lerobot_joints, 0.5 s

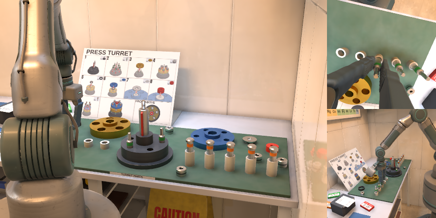R joints -42 29 109 0 42 31, 419 342 78, 1 0 -100, -18 98 0, 18. Torso joints 44. Base. Camera -405 -563 556, 80 50 -34, 53 -85 -1
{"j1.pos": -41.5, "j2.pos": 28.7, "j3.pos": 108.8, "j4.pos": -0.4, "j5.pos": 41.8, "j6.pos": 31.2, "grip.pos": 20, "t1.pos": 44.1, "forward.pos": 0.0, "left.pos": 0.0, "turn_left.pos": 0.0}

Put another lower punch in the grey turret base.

{"j1.pos": -35.2, "j2.pos": 16.3, "j3.pos": 118.6, "j4.pos": -0.4, "j5.pos": 44.5, "j6.pos": 24.9, "grip.pos": 11, "t1.pos": 44.2, "forward.pos": 0.1, "left.pos": 0.0, "turn_left.pos": 0.0}
